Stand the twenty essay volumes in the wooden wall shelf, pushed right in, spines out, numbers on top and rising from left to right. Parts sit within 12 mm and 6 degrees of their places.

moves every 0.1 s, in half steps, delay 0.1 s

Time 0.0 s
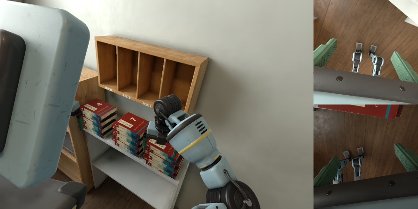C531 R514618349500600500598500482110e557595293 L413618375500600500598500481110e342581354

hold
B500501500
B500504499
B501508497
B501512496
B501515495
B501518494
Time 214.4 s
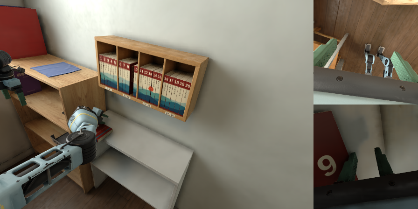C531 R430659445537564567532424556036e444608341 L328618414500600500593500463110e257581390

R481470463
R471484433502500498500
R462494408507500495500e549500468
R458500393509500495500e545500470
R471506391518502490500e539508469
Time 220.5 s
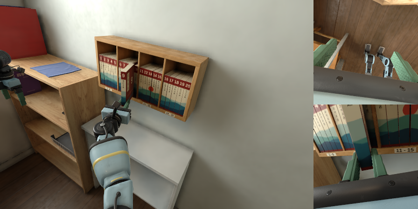C531 R471592401521492597598500479023e489599274 L327618413500600500593500463110e257581390

R479500523502548502500
R487500522502534502500
R495498520502520502500
R500496512
R499498504502504500500
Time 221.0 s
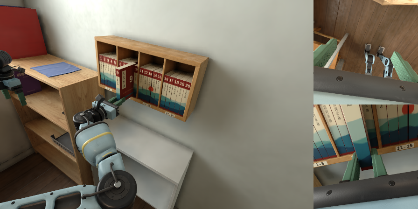C531 R466592407550492586587501450023e484600296 L328618414500600500593500463110e257581391

R500498500
hold
R502498500
R506496515500500502500
R514496532498500502500e493488519
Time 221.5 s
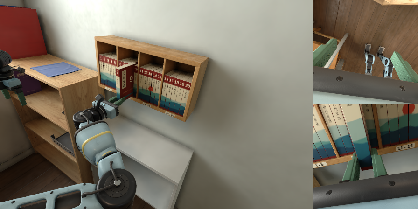C531 R466592408550492586586500450023e484600297 L328618414500600500593500463110e257581391

R522496547
R525500550
R524502544
R518502533
R509504519
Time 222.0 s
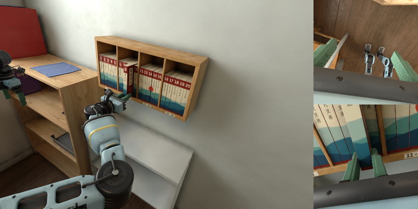C531 R473593419550494586586501450023e481599303 L328618414500600500593500463110e257581391

R505506509500500500514
R502504502
hold
hold
R498502498
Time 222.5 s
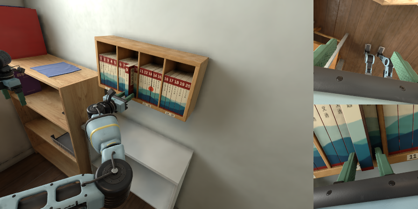C531 R474593421550494586586501450037e480600305 L328618413500600500593500463110e257581391

R487500478498500500500
R475496460494500501500e511490477
R467492463491500505500e506482489
R462488481493500505500e499480504
R468490500495500503500e494490515
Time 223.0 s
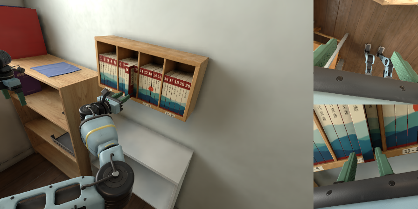C531 R468592415550499586586500450037e482598302 L328617413500600500593500463110e257581390

R480492513
R500492528
R519496539
R524498544
R524500542
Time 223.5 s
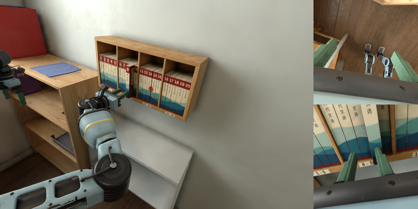C531 R467590421550500586586500450037e479597307 L328618413500600500593500463110e257581391

R518500531e492494515
R511500520
R505500509
hold
hold
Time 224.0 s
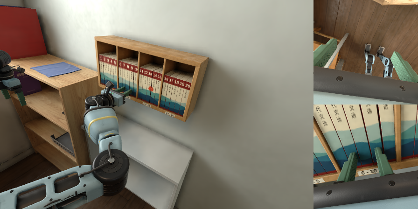C531 R470590426550500586586500450036e477597310 L328617413500600500593500463110e257581391

R493500491
R484500469500500500540
R462502422500500500540e522500459
R447502377498502502540e531496438
R453502358496502501540e535494422
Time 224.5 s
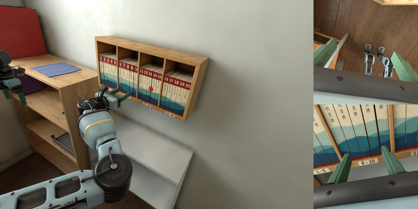C531 R464591415550501586586500450068e480597306 L328618414500600500593500463110e257581391

R491504359491500505535e536492400
R532504369487500508500e536488374
R558502377485500508500e526484356
R559502393485500508500e513484363
R547502422489502507500e505490392
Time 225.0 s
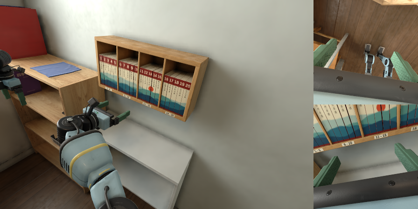C531 R468591380550512586586500450110e489594277 L328617413500600500593500463110e257581390

R531502454493502505500
R515502480
hold
hold
hold
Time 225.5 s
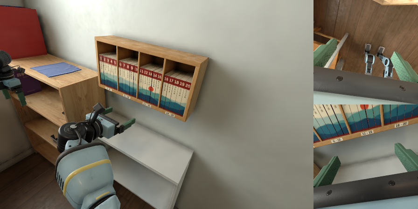C531 R474592371550517585586500449110e489593261 L328618414500600500593500463110e257581391

hold
hold
hold
hold
hold
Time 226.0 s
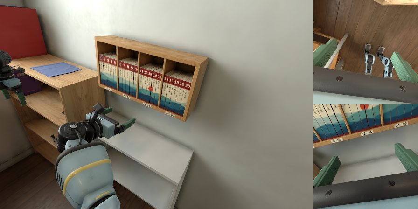C531 R474592371550517585586500449110e489593261 L328618414500600500593500463110e257581391

done
